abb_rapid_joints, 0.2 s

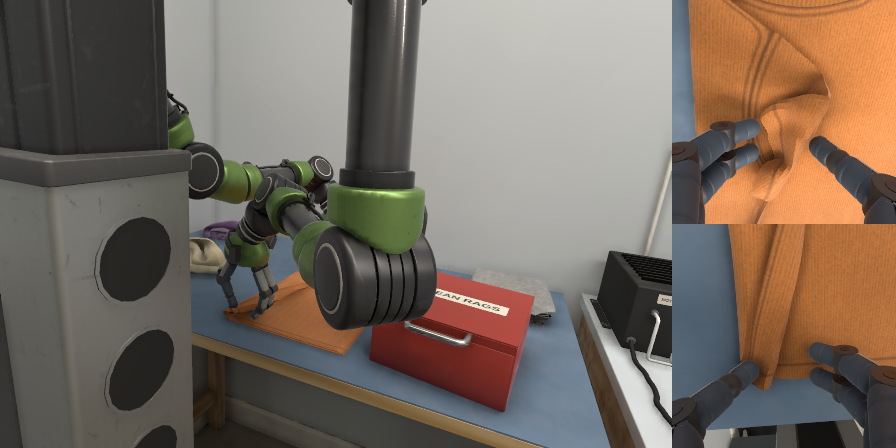R joints -46 -13 110 28 -69 133, 291 62 29, 0 0 -100, -1 -100 0, 41, tips 0 -30 145, 12 28 146, -12 28 146. L joints -17 23 68 39 -81 103, 581 -1 33, 0 0 -100, -1 -100 0, 41, tips 0 30 145, 12 -28 146, -12 -28 146. Torso joints 678. Base. Camera -326 -361 397, 90 36 -25, 39 -92 7
T_ROB_R: MoveAbsJ [-45.6,-13.0,110.5,28.4,-68.7,132.6], vmax, fine, tool0;
T_ROB_R: g_MoveTo 40.9;
T_ROB_R: Set_thumb [0.0,-29.5,145.2];
T_ROB_R: Set_index [11.5,28.5,146.5];
T_ROB_R: Set_middle [-11.5,28.4,146.5];
T_ROB_L: MoveAbsJ [-16.9,22.8,68.2,38.5,-80.6,103.2], vmax, fine, tool0;
T_ROB_L: g_MoveTo 40.6;
T_ROB_L: Set_thumb [0.0,29.8,145.4];
T_ROB_L: Set_index [11.5,-28.0,146.3];
T_ROB_L: Set_middle [-11.5,-27.9,146.3];
Set_torso [677.7];
Set_base [0.0,0.0,0.0];

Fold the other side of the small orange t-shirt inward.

T_ROB_R: MoveAbsJ [-45.1,-13.1,113.7,28.1,-71.6,133.7], vmax, fine, tool0;
T_ROB_R: g_MoveTo 41.2;
T_ROB_R: Set_thumb [0.0,-30.0,144.9];
T_ROB_R: Set_index [11.5,29.1,146.6];
T_ROB_R: Set_middle [-11.5,28.5,146.3];
T_ROB_L: MoveAbsJ [-17.1,22.7,71.8,38.2,-83.2,105.5], vmax, fine, tool0;
T_ROB_L: g_MoveTo 40.0;
T_ROB_L: Set_thumb [0.0,28.8,145.3];
T_ROB_L: Set_index [11.5,-27.8,146.3];
T_ROB_L: Set_middle [-11.5,-28.2,146.3];
